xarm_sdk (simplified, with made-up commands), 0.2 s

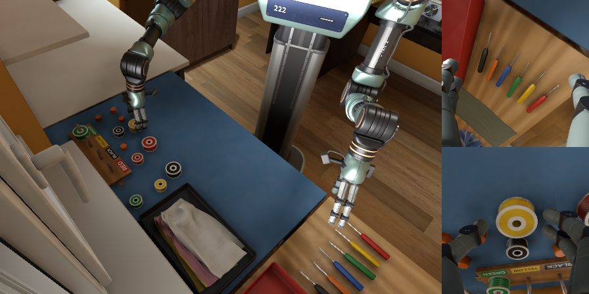R 386 -478 35, 14 -10 -99, 59 81 0, 65, tips 0 -42 146, 12 40 147, -12 41 147. L 534 235 165, 40 0 -92, -92 0 -40, 126, tips 0 75 145, 12 -74 147, -12 -74 147. Base. Camera 1006 56 837, -61 -19 -77, -36 93 5
right.set_servo_cartesian([386.0, -478.0, 34.7, -179.8, 9.9, 144.1])
right.set_gripper_position(439)
right.move_thumb(0.0, -41.7, 145.6)
right.move_index(11.5, 40.4, 146.6)
right.move_middle(-11.5, 40.7, 146.9)
left.set_servo_cartesian([533.7, 234.9, 164.8, -156.2, -0.1, -90.0])
left.set_gripper_position(850)
left.move_thumb(0.0, 74.9, 145.4)
left.move_index(11.5, -74.1, 146.8)
left.move_middle(-11.5, -74.2, 146.8)
base.move(0.0, 0.0, 0.0)

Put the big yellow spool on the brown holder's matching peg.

right.set_servo_cartesian([385.9, -477.8, 24.0, -179.8, 9.9, 144.1])
right.set_gripper_position(443)
right.move_thumb(0.0, -41.6, 145.5)
right.move_index(11.5, 40.5, 146.6)
right.move_middle(-11.5, 41.0, 146.9)
left.set_servo_cartesian([533.7, 234.9, 164.9, -156.2, -0.1, -90.0])
left.move_thumb(0.0, 75.2, 145.5)
left.move_index(11.5, -73.4, 146.0)
left.move_middle(-11.5, -73.7, 146.7)
base.move(0.0, 0.1, 0.0)
